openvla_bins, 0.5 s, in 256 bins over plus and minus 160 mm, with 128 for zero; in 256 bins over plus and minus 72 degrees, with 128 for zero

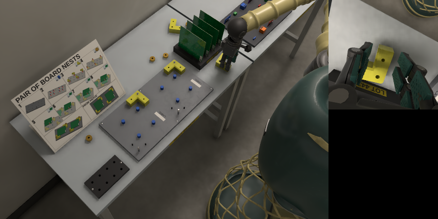R 309 -230 1617, -1 50 87, -56 71 -42, 50. Base. Camera 1317, 0 -50 -86

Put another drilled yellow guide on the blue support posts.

128 137 142 127 128 128 47 128 128 128
